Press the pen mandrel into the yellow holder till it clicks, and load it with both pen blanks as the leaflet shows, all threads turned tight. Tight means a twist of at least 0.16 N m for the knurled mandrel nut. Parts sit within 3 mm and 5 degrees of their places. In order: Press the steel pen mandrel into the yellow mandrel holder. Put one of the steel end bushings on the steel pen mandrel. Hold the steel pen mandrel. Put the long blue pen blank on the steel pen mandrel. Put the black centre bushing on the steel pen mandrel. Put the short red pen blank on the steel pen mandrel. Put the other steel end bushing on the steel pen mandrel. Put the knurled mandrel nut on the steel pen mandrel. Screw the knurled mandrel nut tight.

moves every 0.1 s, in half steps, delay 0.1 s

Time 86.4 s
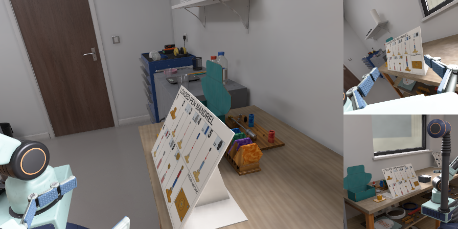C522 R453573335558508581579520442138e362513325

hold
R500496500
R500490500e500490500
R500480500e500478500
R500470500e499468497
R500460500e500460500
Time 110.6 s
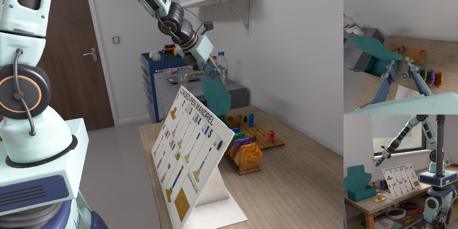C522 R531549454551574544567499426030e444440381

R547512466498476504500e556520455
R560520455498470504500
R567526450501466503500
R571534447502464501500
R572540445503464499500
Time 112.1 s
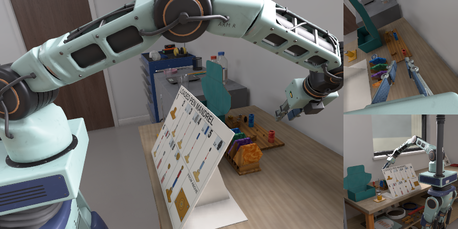C522 R578577417499572569600501501030e499494356

R502498501
hold
B500501500
B500505500
B500510500
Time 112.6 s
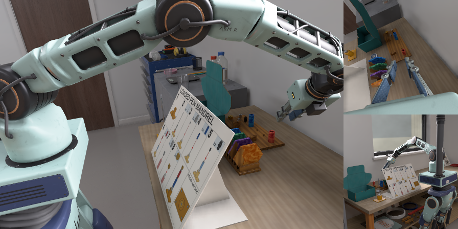C522 R579578417498572570600500502030e499495356

B500515500
B500519500
B500524500
B500528500
B500531500
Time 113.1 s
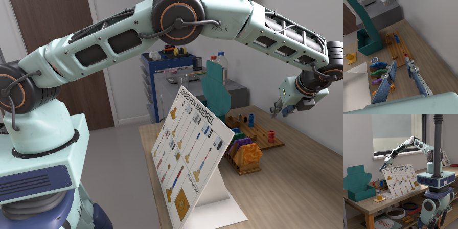C522 R576578426499572570600500502030e497495364

B499534500
B499535500
B500536500
B500536501
B500535501
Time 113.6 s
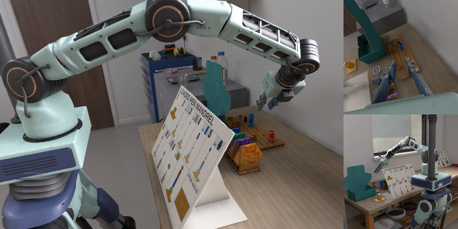C522 R572578445499572570600500502030e492495382

B500535500
B500532500
B500530500
B500526500
B500522500
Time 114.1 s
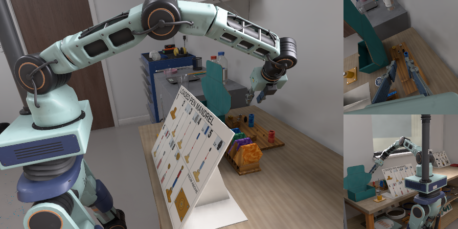C522 R568578462498572570600500502030e488495400

B500516500
B500512500
B500507500
hold
hold
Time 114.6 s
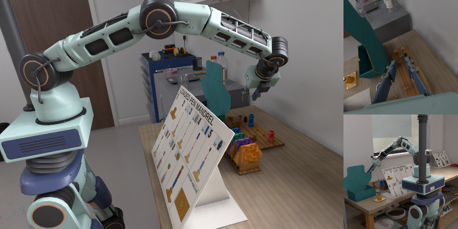C522 R566578469498572569600500502030e486495408

hold
hold
hold
R500516516500500500497
R501532532
R501550550502500501500
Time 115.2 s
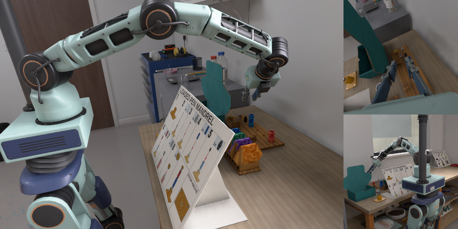C522 R566579470499572570600500502027e487496409

R500560559
R499564565
R496564563
R493562555
R493552544
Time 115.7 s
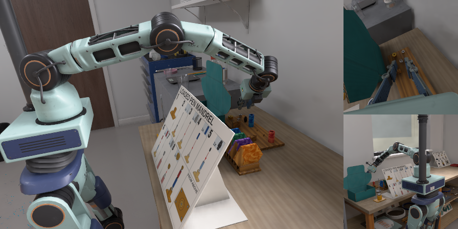C522 R566595486498571570600501502027e490507418

R493538530498502499500
R495526518
R497514510
R499508506
hold
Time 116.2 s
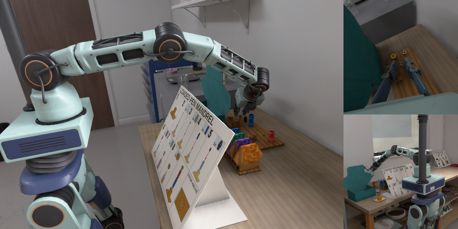C522 R564604494499572570600501502027e491513422

R500502500
hold
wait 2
R500498500500500500490
hold
R500500500
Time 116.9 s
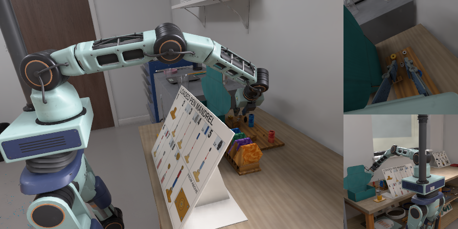C522 R564605494499572570600500502022e491513422

hold
R499502506
R498506517
R499512520498498499500
R501516512
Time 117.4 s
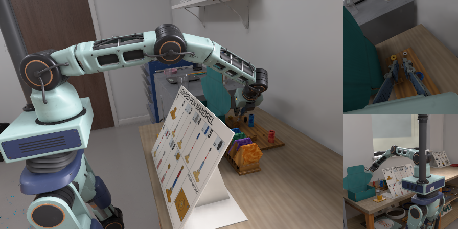C522 R564606496498572569600501502017e491514423

R501518503
R500520500
R500514500
R500510500
R500508500
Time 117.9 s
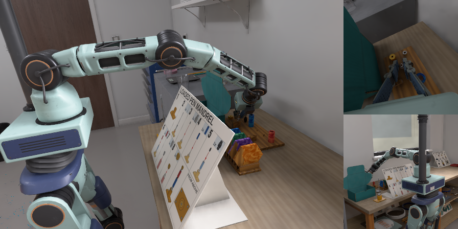C522 R564610497498572569600500503017e491518425

R500504500
hold
hold
hold
R500500500500500500483
hold
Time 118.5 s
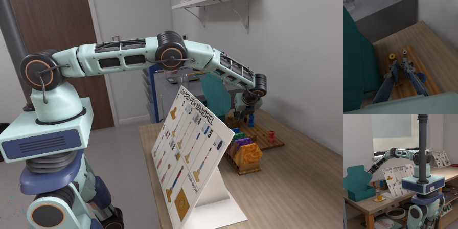C522 R564611497498572569600500502017e491519425

hold
hold
hold
hold
R499502502
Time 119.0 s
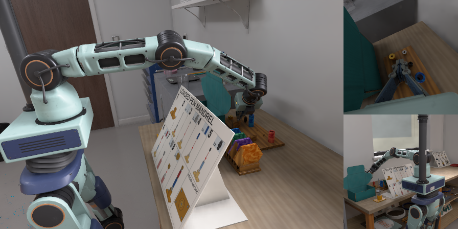C522 R564610497498572569600500502000e491518425

R499488502
R499470502
R500462500
R500466500
R500482500
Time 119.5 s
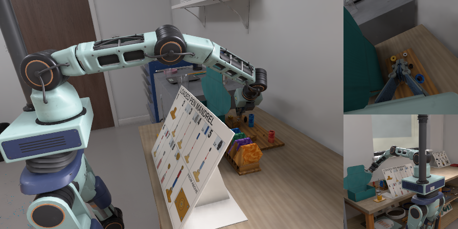C522 R564605497499572569600500502000e491514425

hold
hold
R500500500500500500530
hold
hold
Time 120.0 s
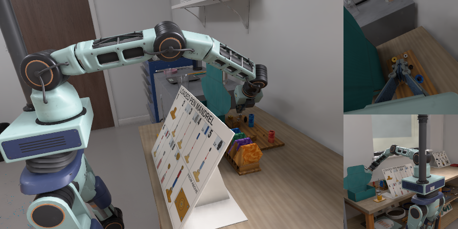C522 R564603497498572569600500502000e490512424

hold
hold
hold
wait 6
R500500500502500501491
hold
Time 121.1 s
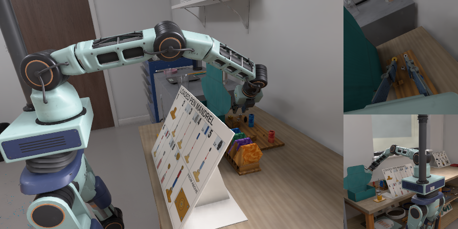C522 R564603497498572569600500502030e490512424

hold
hold
R499504502500502500500
R498516504500506500500
R498526504500508500500
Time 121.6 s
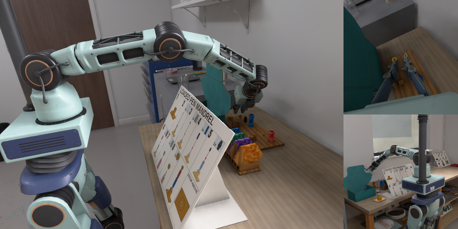C522 R564603497498572569600500502021e491512424

R499526502
R500522500
R500520500
R500520500
R500518500
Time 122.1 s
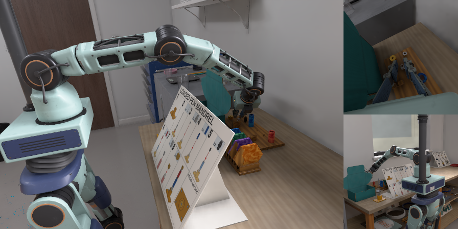C522 R563609498501572570600500498021e491515424

R500512500
hold
hold
hold
R502502501498500499500
R502506501496500500500
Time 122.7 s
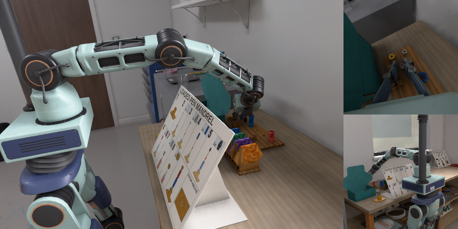C522 R563612498501572570600500498021e491517424

R499508502495500502500
R499508502496500500500
R500504500496500500500
R500502500496500500500
hold
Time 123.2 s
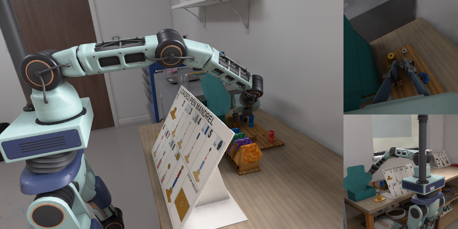C522 R563613498501575567600500499021e491517427

hold
hold
hold
R500500500500500500479
hold
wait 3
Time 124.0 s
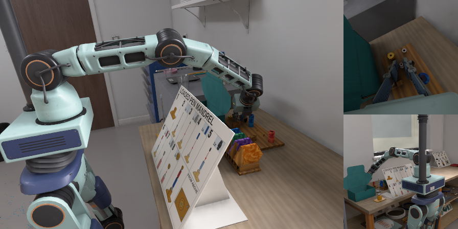C522 R563614498501575566600500499021e491517427

hold
hold
hold
R500492500
R500474500
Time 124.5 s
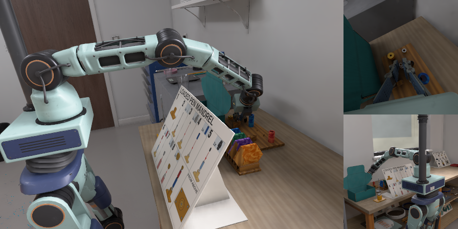C522 R563613498501575566600500498015e491517427

R500462500
R500460500
R500472500
R500488500
hold
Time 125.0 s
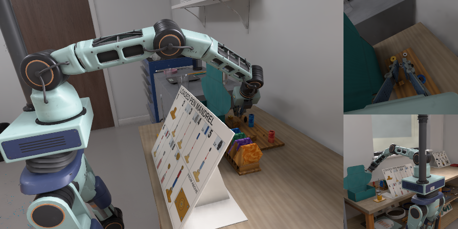C522 R563605498501575566600500498015e490510427

hold
hold
R507478488501504498500
R516454474501508498500
R527432453500514496500
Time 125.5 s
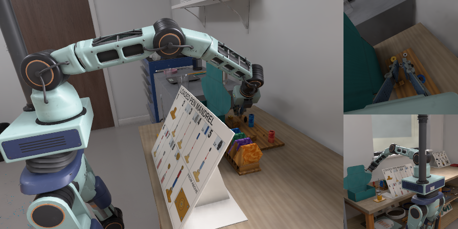C522 R564605498501575566600500498015e490509426

R533426443501518494500
R535420435501520494500
R530418435500522496500
R518422437497528496500
R501428442496534498500
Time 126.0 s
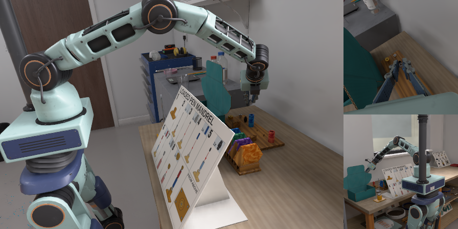C522 R572583482517574565598495480015e485490416

R484438449496536500500
R471450460494534503500
R462456464493536505500
R458460469493536505500
R458462469491536504500
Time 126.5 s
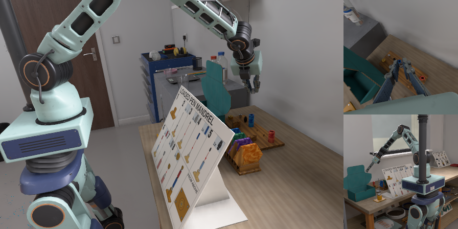C522 R568567469537577552586493449015e470465413

R456464472493536505500
R450466483495534502500
R442468490494536499500
R434472501496536495500
R429478514498536492500
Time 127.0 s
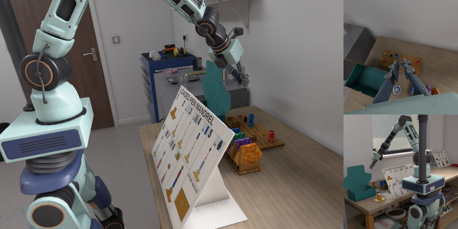C522 R554557462551579533564491424015e451448422

R427484522499532488500
R425486530500530487500
R423488534501530485500e428480550
R419488538502530483500
R413492535500532484500
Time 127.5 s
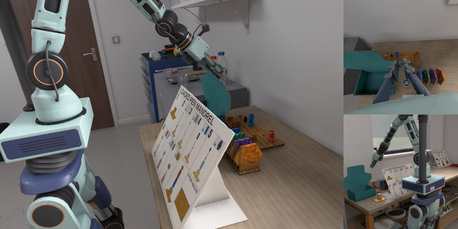C522 R534551469568571516536486408015e429439435

R413492535500532484500
R414494534500534487500
R419496529503534490500
R421502521506536494500
R426506511507536499500
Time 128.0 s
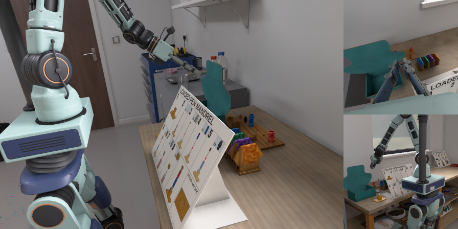C522 R511548477579561494504485401015e419437441

R436512502511536506500
R446516494512534511500
R453520491514532512500
R454520489514532512500
R454518489513530514500
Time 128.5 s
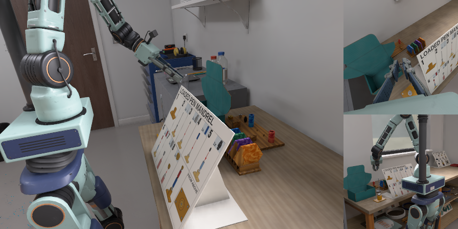C522 R494551475571565475472494404015e416438445

R456516488513528514500
R467512489510524510500
R477510492508518506500
R487506495504510505500
R493504496501504503500
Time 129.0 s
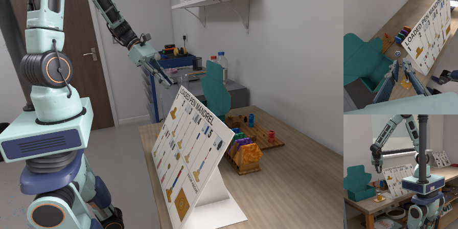C522 R484555472558574467450500413015e416437444

hold
R500500500500502500500
hold
hold
hold
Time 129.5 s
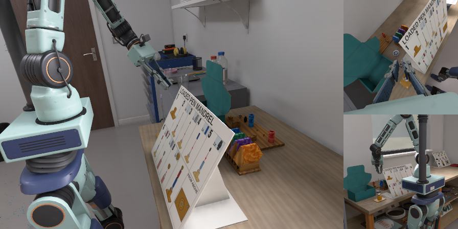C522 R483555472556575466448500415015e416437444

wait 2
R484508517
R467516532502498501500
R466520534
R473522526
R485524515
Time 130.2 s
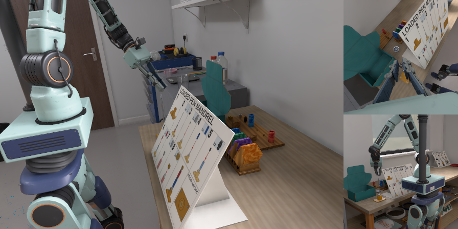C522 R477559478557575467449500414015e416439447

R494526506
R500524500
R501518498
R500510500
hold
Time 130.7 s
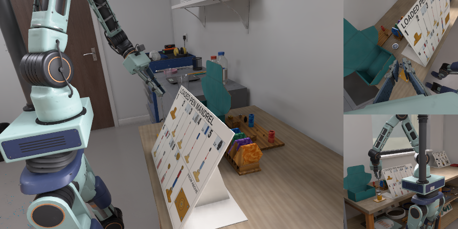C522 R476565479556576467449500414015e418441453

hold
hold
R500522500
R500548500
R500568500
R500580500
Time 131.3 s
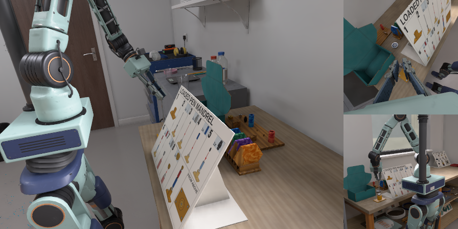C522 R476570479556576467449500414015e420443457

R500586500e515548569
R500584500e513552566
R498576499
R498564499
R498548499
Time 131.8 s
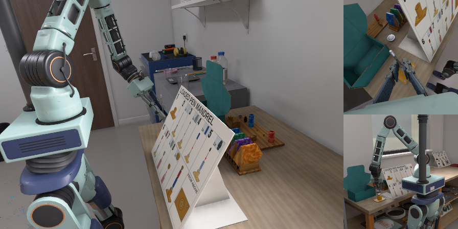C522 R476590479557575467449500414015e425457475

R498532499
R498522499
R498518499
R498514499
R500512500
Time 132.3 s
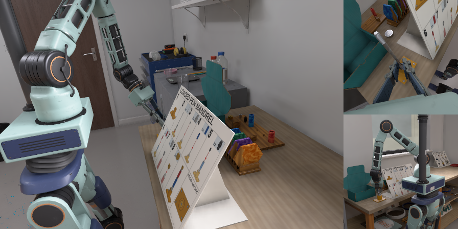C522 R476600479557575467449501414015e426463481

hold
hold
R498510499499500502515
hold
hold
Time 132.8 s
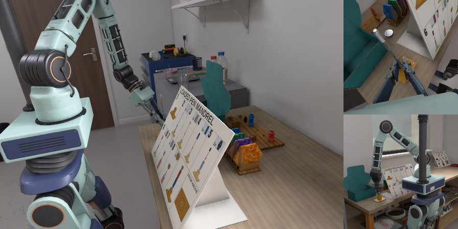C522 R476600479557575467449501414014e426463481

hold
hold
hold
hold
R499508502501500503500
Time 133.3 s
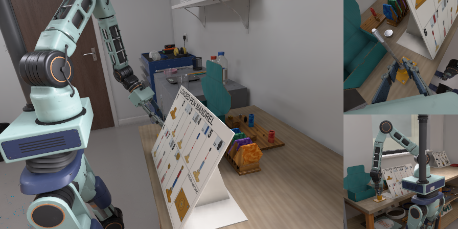C522 R476601479557575467449501414027e426463481

hold
hold
hold
hold
hold
hold
